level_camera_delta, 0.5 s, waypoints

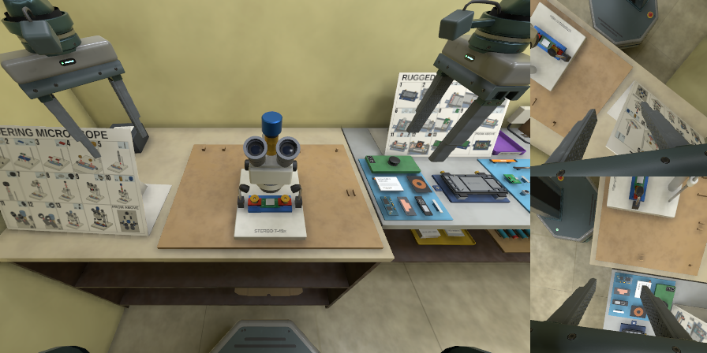R 324 261 333, 0 100 0, -1 0 100, 80. L -297 261 335, 0 100 0, -71 0 -71, 80. Base. Head 0 48. Camera 561, 0 74 67, 100 0 0

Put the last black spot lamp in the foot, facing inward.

done
